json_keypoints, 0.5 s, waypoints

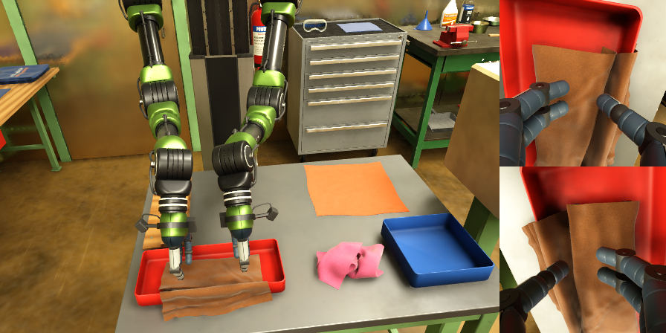R 775 -32 922, 6 0 -100, -100 -3 -7, 28, tips 0 -23 146, 12 22 147, -12 22 147. L 753 106 921, 6 1 -100, 99 15 6, 27, tips 0 23 146, 12 -22 147, -12 -21 146. Base. Camera 1353 162 1560, -84 -4 -54, -3 100 -4
{"right": {"points": [766.8, -32.9, 1041.6, 798.3, -31.7, 923.4, 750.8, -32.9, 920.3], "thumb": [0.0, -22.8, 145.8], "index": [11.5, 21.9, 147.1], "middle": [-11.5, 22.0, 146.9]}, "left": {"points": [746.0, 104.4, 1040.9, 776.1, 109.5, 922.4, 729.5, 102.3, 919.7], "thumb": [0.0, 22.8, 145.5], "index": [11.5, -21.9, 146.8], "middle": [-11.5, -21.3, 146.3]}, "base": [0.0, 0.0, 0.000]}

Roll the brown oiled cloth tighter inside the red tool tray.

{"right": {"points": [770.0, -31.3, 1039.5, 796.7, -31.2, 920.1, 749.0, -32.4, 918.9], "thumb": [0.0, -22.9, 145.7], "index": [11.5, 22.0, 147.0], "middle": [-11.5, 22.1, 146.8]}, "left": {"points": [748.4, 105.4, 1039.1, 775.1, 110.0, 919.8, 727.9, 102.7, 918.5], "thumb": [0.0, 22.3, 145.5], "index": [11.5, -22.0, 146.7], "middle": [-11.5, -21.2, 146.3]}, "base": [0.0, -0.2, 0.000]}
